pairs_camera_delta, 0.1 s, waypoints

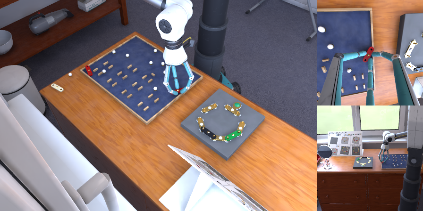R 76 -59 1093, 13 70 70, 20 67 -71, 17, tips 0 -20 199, 10 6 200, -11 7 200. Base. Camera 837, -3 -63 -78

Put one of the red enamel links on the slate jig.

position x=+0 y=+0 z=+1 rotation rx=+0.3 ry=-0.5 rz=-0.4 grip=-17 thumb thumb_x=+0 thumb_y=+1 thumb_z=+0 index index_x=-4 index_y=-2 index_z=+0 middle middle_x=+5 middle_y=-3 middle_z=+0 | base forward=+0 left=-1 turn_left=-0.1
